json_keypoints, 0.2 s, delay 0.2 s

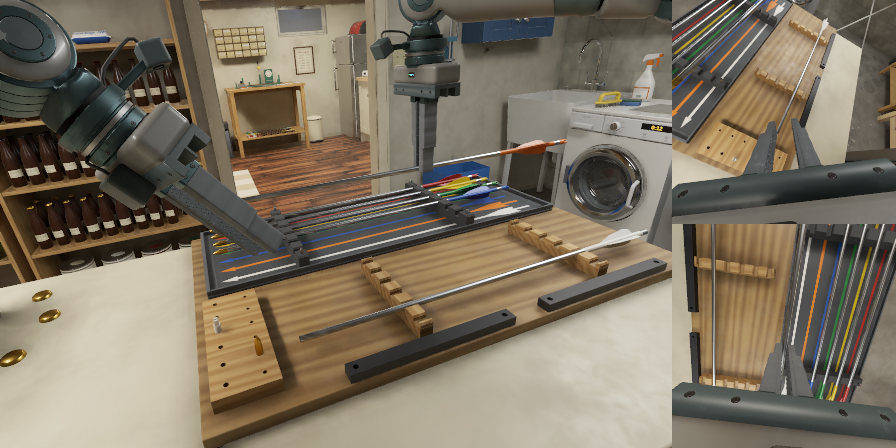R 678 -350 177, -2 0 -100, 98 -22 -2, 8. L 574 5 184, -12 -62 -78, -89 -28 36, 26. Base. Camera 202 128 373, 78 -47 -42, -54 -84 -7
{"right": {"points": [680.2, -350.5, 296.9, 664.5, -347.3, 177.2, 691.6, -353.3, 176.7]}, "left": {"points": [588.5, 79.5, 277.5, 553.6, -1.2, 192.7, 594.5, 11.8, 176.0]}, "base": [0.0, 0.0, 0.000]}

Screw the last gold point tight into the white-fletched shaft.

{"right": {"points": [743.7, -326.8, 224.8, 733.5, -324.5, 104.8, 753.0, -328.9, 104.7]}, "left": {"points": [574.2, 50.5, 243.2, 559.6, 6.8, 130.0, 580.9, 46.6, 121.2]}, "base": [0.2, -0.1, 0.000]}
